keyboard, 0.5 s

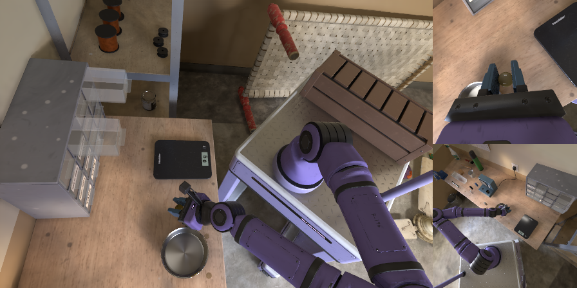R 14 775 232, -71 65 28, 37 0 93, 25. Camera 896, 15 84 52, 98 -18 0

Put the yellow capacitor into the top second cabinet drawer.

> a43 r96 w43 q9 x6
